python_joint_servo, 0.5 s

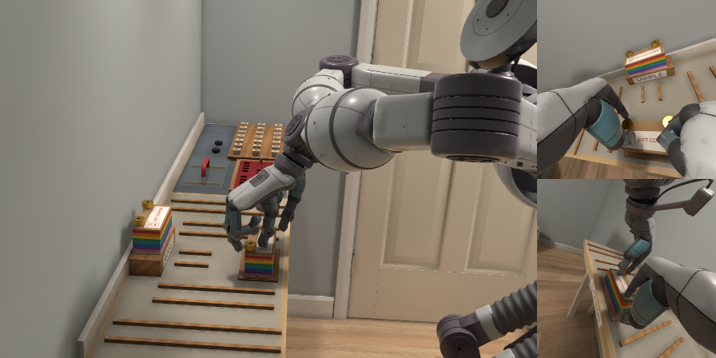R joints 125 38 -95 123 51 -42 49, 643 117 68, 13 25 -96, 56 78 28, 17, tips 21 32 153, 23 84 155, 8 55 93. L joints -20 127 51 125 64 -71 103, 693 231 76, -3 -7 -100, -90 -43 5, 16, tips 21 -32 153, 23 -84 155, 9 -53 91. Torso joints 284. Base. Camera 616 1489 681, 3 -94 -35, -100 -5 4
right.servo_j([2.179, 0.661, -1.650, 2.151, 0.892, -0.736, 0.850])
right.gripper.move(0.017)
right.move_thumb(0.021, 0.032, 0.153)
right.move_index(0.023, 0.084, 0.155)
right.move_middle(0.008, 0.055, 0.093)
left.servo_j([-0.349, 2.224, 0.887, 2.187, 1.125, -1.239, 1.797])
left.gripper.move(0.016)
left.move_thumb(0.021, -0.032, 0.153)
left.move_index(0.023, -0.084, 0.155)
left.move_middle(0.009, -0.053, 0.091)
torso.move(0.284)
base.move(0.000, 0.000, 0.000)

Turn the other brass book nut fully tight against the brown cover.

right.servo_j([2.182, 0.655, -1.655, 2.146, 0.901, -0.744, 0.847])
right.gripper.move(0.016)
right.move_thumb(0.022, 0.032, 0.153)
right.move_index(0.023, 0.082, 0.154)
left.servo_j([-0.373, 2.278, 0.918, 2.166, 1.176, -1.375, 1.995])
left.gripper.move(0.017)
left.move_thumb(0.021, -0.031, 0.153)
left.move_index(0.022, -0.085, 0.154)
left.move_middle(0.009, -0.055, 0.093)
torso.move(0.282)
